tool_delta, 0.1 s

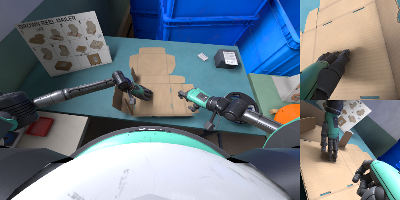R 176 524 242, -19 96 19, -66 -27 70, 30, tips 16 16 107, 16 78 108, 6 44 74, -10 40 66, -22 39 60. L -86 610 295, -28 95 -13, -84 -31 -44, 33, tips 55 -104 74, 27 -144 96, 4 -159 93, -18 -145 97, -40 -123 85. Base. Head 0 63. Camera 627, 0 90 44, 100 0 0

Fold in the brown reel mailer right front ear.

R509487502500500501501t500500500i500500500m500500500r500500500l500500500 L502503515488502501485t500500500i500502502m501513516r500502503 B500500500
